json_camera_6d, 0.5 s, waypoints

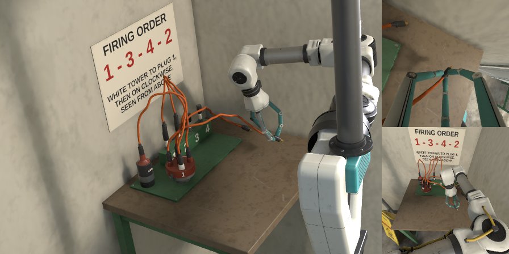R 282 30 2045, 41 71 57, 69 16 -71, 11, tips 0 -11 199, 11 7 199, -10 6 199. Base. Camera 1125, -13 -87 -48
{"arm": {"position": [0.282, 0.030, 2.045], "rotation": [0.593, -0.682, 0.428, 0.691, 0.159, -0.705], "gripper": 0.011, "thumb": [0.000, -0.011, 0.199], "index": [0.011, 0.007, 0.199], "middle": [-0.010, 0.006, 0.199]}, "base": [0.000, 0.000, 0.000]}

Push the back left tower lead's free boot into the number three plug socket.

{"arm": {"position": [0.174, -0.085, 2.028], "rotation": [0.789, -0.300, 0.536, 0.611, 0.474, -0.634], "gripper": 0.000, "thumb": [0.000, -0.003, 0.196], "index": [-0.001, 0.000, 0.195], "middle": [0.004, -0.003, 0.194]}, "base": [0.000, 0.000, 0.000]}
